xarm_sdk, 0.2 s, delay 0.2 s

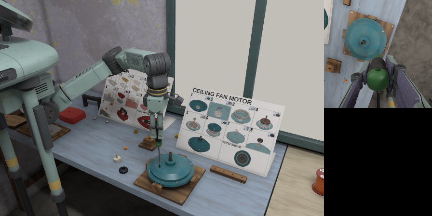R 311 -508 1041, 0 0 -100, -96 -29 0, 31. Base. Camera -385 -944 1569, 76 46 -47, 51 -86 -2
arm.set_servo_cartesian([311.0, -508.0, 1040.8, 180.0, -0.1, -73.3])
arm.set_gripper_position(218)
base.move(0.0, 0.0, 0.0)

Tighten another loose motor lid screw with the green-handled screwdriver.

arm.set_servo_cartesian([311.2, -483.0, 1042.0, 180.5, 0.2, -20.3])
arm.set_gripper_position(155)
base.move(0.0, 0.1, 0.0)
